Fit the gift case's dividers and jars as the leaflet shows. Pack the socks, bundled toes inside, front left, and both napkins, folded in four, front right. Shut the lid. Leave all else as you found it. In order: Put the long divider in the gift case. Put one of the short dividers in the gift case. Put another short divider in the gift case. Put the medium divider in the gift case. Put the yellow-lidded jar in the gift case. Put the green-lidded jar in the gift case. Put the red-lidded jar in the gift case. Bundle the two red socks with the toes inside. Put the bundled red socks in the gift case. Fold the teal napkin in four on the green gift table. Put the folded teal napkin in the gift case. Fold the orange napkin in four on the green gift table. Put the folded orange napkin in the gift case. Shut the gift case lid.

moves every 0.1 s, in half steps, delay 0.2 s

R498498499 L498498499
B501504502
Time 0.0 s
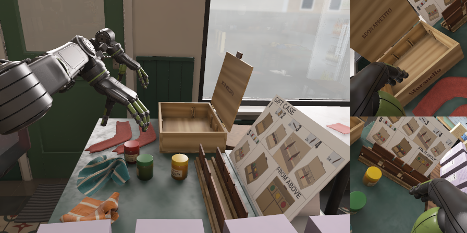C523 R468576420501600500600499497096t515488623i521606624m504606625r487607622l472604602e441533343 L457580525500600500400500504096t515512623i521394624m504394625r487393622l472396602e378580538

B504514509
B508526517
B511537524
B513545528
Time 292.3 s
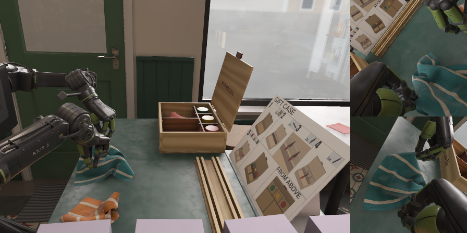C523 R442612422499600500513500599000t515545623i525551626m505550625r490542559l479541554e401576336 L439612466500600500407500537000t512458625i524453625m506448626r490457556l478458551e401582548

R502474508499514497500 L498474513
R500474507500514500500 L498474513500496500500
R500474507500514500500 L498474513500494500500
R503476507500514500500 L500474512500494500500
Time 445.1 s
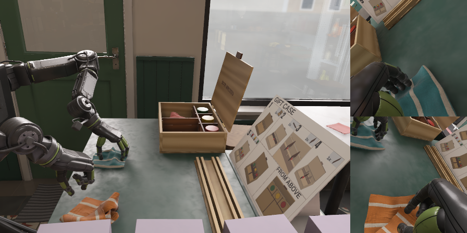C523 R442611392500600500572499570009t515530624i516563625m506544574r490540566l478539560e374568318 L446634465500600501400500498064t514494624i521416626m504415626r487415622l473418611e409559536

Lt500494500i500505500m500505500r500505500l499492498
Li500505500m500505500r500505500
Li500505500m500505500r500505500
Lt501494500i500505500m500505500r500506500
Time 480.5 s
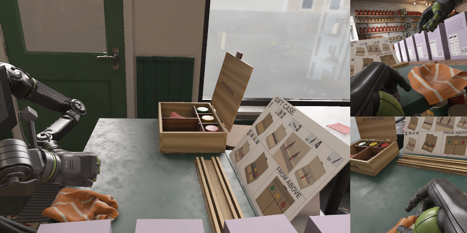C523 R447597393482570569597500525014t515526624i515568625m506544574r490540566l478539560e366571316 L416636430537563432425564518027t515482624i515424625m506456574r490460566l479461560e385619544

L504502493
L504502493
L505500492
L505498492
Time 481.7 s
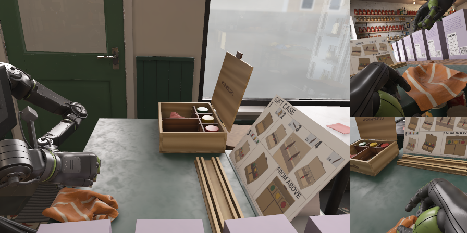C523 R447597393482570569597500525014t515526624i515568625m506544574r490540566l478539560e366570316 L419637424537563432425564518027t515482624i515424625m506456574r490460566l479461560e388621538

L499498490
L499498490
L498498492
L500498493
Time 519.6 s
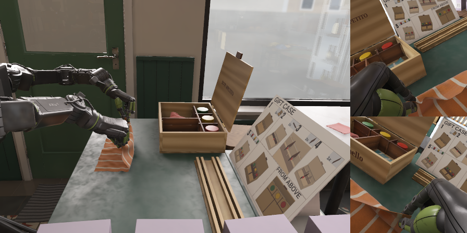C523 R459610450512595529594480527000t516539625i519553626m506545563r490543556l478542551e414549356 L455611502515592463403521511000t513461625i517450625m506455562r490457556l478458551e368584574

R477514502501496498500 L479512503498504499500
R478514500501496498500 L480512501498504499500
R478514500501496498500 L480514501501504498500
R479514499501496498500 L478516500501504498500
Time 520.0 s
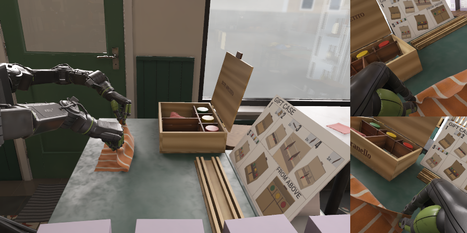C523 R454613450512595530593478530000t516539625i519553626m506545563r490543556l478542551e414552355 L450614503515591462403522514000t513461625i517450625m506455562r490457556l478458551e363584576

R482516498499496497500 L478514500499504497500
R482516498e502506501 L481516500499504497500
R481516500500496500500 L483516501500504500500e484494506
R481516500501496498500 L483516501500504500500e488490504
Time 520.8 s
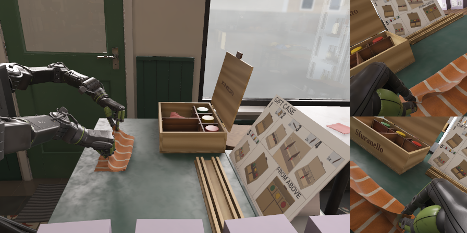C523 R447620451513594531590476535000t516539625i519553626m506545563r490543556l478542551e414558353 L443621504515591461405524519000t513461625i517450625m506455562r490457556l478458551e355582578

R494506498 L494504498498502499500
hold
hold
L498498499
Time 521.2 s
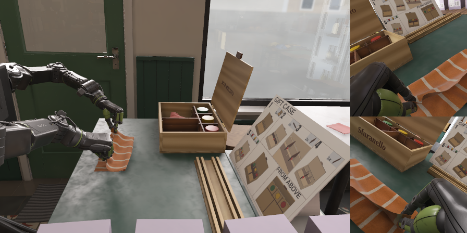C523 R445623451513594531590476536000t516539625i519553626m506545563r490543556l478542551e414560353 L441624504515591461405524520000t513461625i517450625m506455562r490457556l478458551e354582579

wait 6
R497500498 L497498498
R495502497501498498500 L493502496503500499500
R492506495 L491504496504502498500
R489508495 L489506495
R489508495501498498500 L489508495504500498500
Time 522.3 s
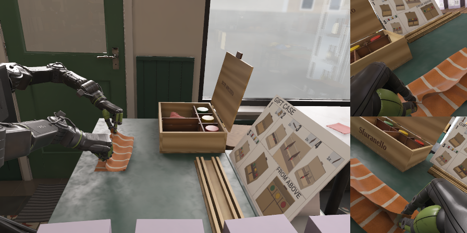C523 R445623450513594532590475537000t516539625i519553626m506545563r490543556l478542551e414560353 L440625504515591462405525521000t513461625i517450625m506455562r490457556l478458551e354582579

R489510495 L489510495
R489510495 L487510494
R489510495 L489510495501502498500
R491510496 L491512496
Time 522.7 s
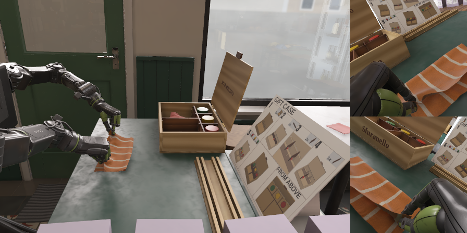C523 R443626450513594532589475537000t516539625i519553626m506545563r490543556l478542551e414563351 L438627503516592463406525522000t513461625i517450625m506455562r490457556l478458551e353583579

R489512498 L491512496
R489512498 L491510496
R491510496 L491510496
R492506497 L492508497
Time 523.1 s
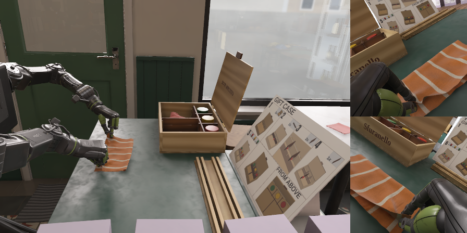C523 R441628449513594532589475537000t516539625i519553626m506545563r490543556l478542551e414565351 L437630503517592463406526522000t513461625i517450625m506455562r490457556l478458551e352583579

R494504498 L497504498
hold
hold
hold
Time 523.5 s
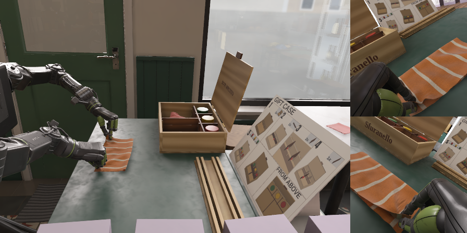C523 R440630449513594532589474537000t516539625i519553626m506545563r490543556l478542551e414567351 L435632502517592463406526522000t513461625i517450625m506455562r490457556l478458551e351584579

hold
R497498498t501518493i501483493m500500501r500500501l500500501 L496496499t504481493i503515494m500500501r500500501l500500501
Rt500505497i499497498m500499505r500499502l501499503 Lt503495497i500501498m500501505r500501504
R495496497t500490499i498512500m500501507r500498505l501498507 L496496499t503510499i499485501m500502508r500502508l501501504
Rt500485499i498518500m500499509r500498508l500498504 L494496498t502515499i498480500m500500506r500501506l501502505
R497496498t500484500i498518500m500498505l500499505 L494496498t502516500i499481500m500500503r500500502
R495496497t500492500i499509499m500499504r500499505l501499503 L496496499t500509500i499491500m500500502r500500502
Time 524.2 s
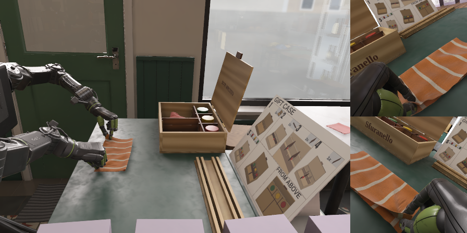C523 R439630449513594532589475537000t515538624i517554625m506545567r490542559l479541554e414568351 L435631502517592463406526522000t514462624i516447625m506457568r490459560l478458553e351583579

Ri500502500r500500502e500494500 L496496499t500503500i500498500m500500502l500500502
R497496498r500500501l500500501 L496496499m500500502r500500502
R497496498 L496496499i500501500m500500502l500500502
R495498497 L496496499m500500502r500501501
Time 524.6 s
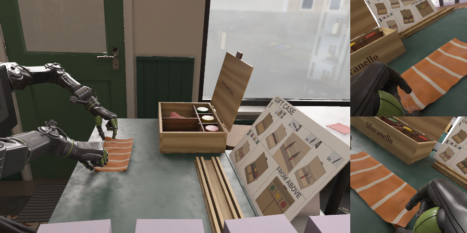C523 R438630449513594532589475537019t515523624i515571625m506544574r490540566l479539559e414567351 L434631502517592463406526522020t515477624i515429625m506457571r490459564l478460557e350583579

hold
Ll501501501
hold
hold
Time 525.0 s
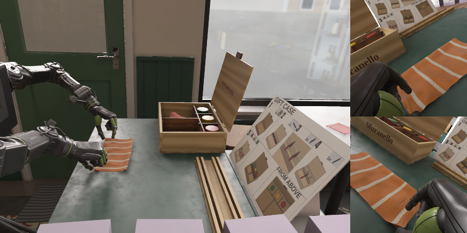C523 R438630448513594532589475537019t515523624i515571626m506544574r490541566l478539559e413567350 L434631503517592463406526522019t515477624i515429625m506457574r490460566l478460559e349582580

hold
R499488497 L498488499t500512500i500488500
R501478498 L499478497t500524500i500476500
R501468498 L501466498t500524500i500476500
R501460498 L501460498
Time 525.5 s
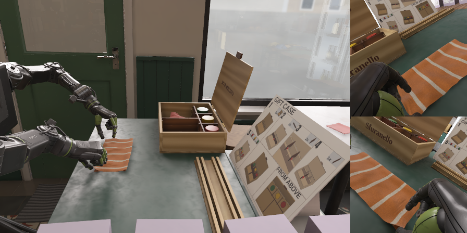C523 R438629448513594532589475537019t515523624i515571626m506544574r490541566l478539559e413566350 L434630503516592463406526522023t515480624i515426626m506457574r490460566l479461560e349582580

R500456493e490462493 L505462496502504501500
R499462487499498502500 L507470493503508502500
R500468478498498503500 L509474487506514502500
R500470471497498505500 L511476483509522501500
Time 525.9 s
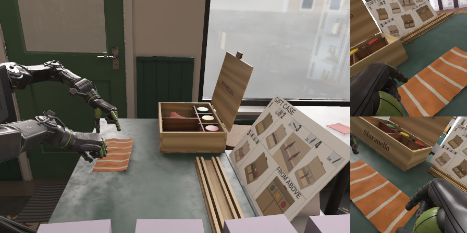C523 R438620447513594532589475537019t515523624i515571626m506544574r490541566l478539559e412560349 L435622502515592464406525525059t515504624i515403626m506457574r490460566l479461560e350580580

R499472461495498504500 L513478480511528502500
R498474456495498504500 L514480475509530504500
R499476454496498507500 L515484474511532502500
R499478454496496507500e459472468 L512486474512534500500
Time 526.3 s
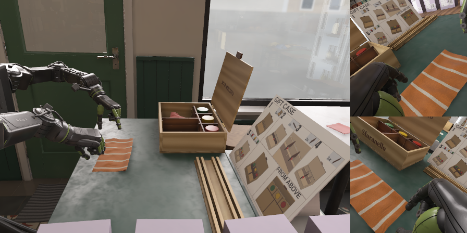C523 R438614441510595529589479540019t515523624i515571626m506544574r490541566l478539559e406554343 L437618499508594468412521542060t515504624i515403626m506457574r490460566l479461560e356581578

R498478456494496506500 L511490476511534502500
R497474457494498506500 L511492476511532502500
R497474460496498507500 L508494477510528499500
R496474462497498505500 L507496478508526498500
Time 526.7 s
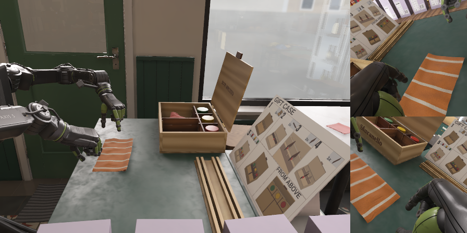C523 R438610432505596526589484542019t515523624i515571626m506544574r490541566l478539559e397548336 L440616495500597474423516562060t515504624i515403626m506457574r490460566l479461560e367583574

R495474463495498504500 L507498478508526498500
R495476463495496504500 L507498478508526498500e537496479
R497474465 L506498480508526498500
R495474463498498503500e469516478 L506498480508526495500
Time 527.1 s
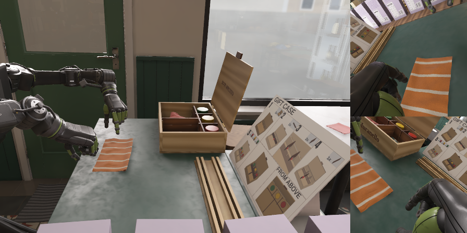C523 R438604422501597523589489544019t515523624i515571626m506544574r490541566l478539559e389546330 L442615489495598482440511579060t515504624i515403626m506457574r490460566l479461560e377585570

R492476464495498504500e473518480 L505500477508526495500
R494476465495496504500 L505500477507526497500
R494474465497496505500 L503502478507526497500
R492476464497498505500 L501504479506526494500
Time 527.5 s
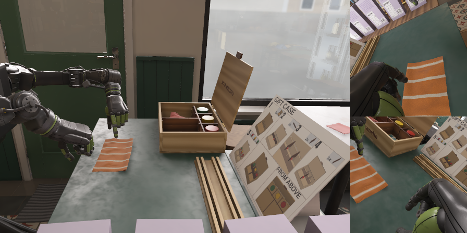C523 R437599414498598520588493546019t515523624i515571626m506544574r490541566l478539559e382549325 L444615485495599489458508590060t515504624i515403626m506457574r490460566l479461560e384584565

R492476464495498504500 L503504478506526494500
R491476466495498504500 L503504478506526494500
R492478468496498502500 L503506481504524493500
R492480471498498503500 L501506484503520495500
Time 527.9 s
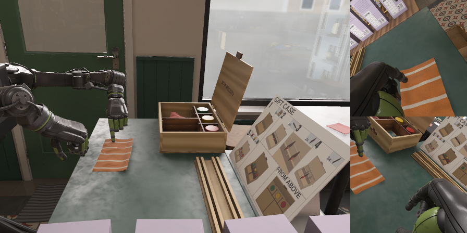C523 R435594406494598517588497548019t515523624i515571626m506544574r490541566l478539559e376551321 L445617480497600495477504597060t515504624i515403626m506457574r490460566l479461560e391585559

R494484480498498503500 L500504488502514497500
R496490488 L500502493502510497500
R496494495
hold
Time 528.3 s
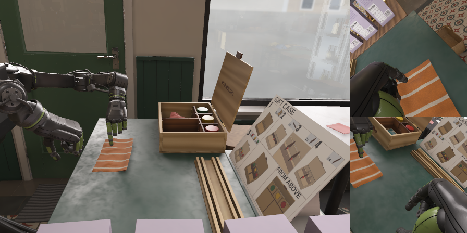C523 R434591400491598516587500549019t515523624i515571626m506544574r490541566l478539559e372553319 L445618477499600497491503600060t515504624i515403626m506457574r490460566l479461560e395586555

R499498502 L497498501500500500500
hold
hold
hold
R498498503 L499498502
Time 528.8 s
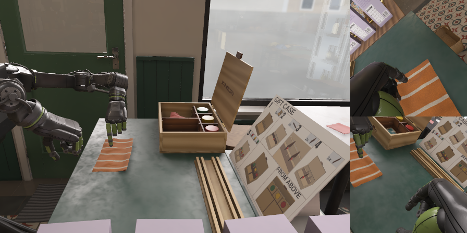C523 R434591400491598515587500549019t515523624i515571626m506544574r490541566l478539559e372554319 L445618477500600498492502600060t515504624i515403626m506457574r490460566l479461560e396586554

L499500504
R498498503
hold
hold
hold
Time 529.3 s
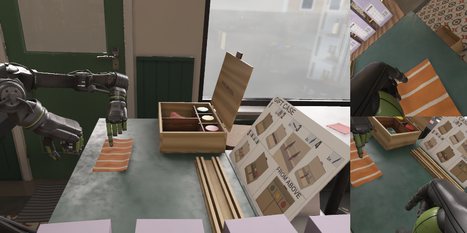C523 R434591400491598515587500549019t515523624i515571626m506544574r490541566l478539559e372553319 L446619477500600498492502600060t515504624i515403626m506457574r490460566l479461560e395586554

Lm500500501
Lt500502500i501498500m499499512r500501505l500500501
Lt500505499i504494499m498488532r500499525l501503513
Lt500507499i505493499m498460546r497473550l499491538
Lt500506499m499442535r497439547l493459546
Li502497499m500459515r497441526l491438527
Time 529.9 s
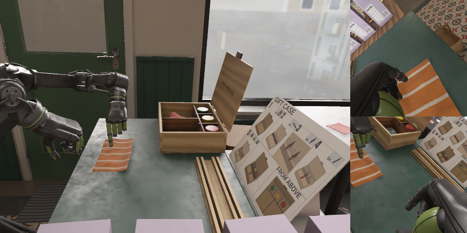C523 R434591400491598515587500549019t515523624i515571626m506544574r490541566l478539559e372553319 L446619477500600498492502600064t515506624i517400625m505455590r490462575l479463564e395586554

Lm500478501r501467505l495451504
Lm500490500r501486498l499474493
Lr501492498l500489495
Ll500495497
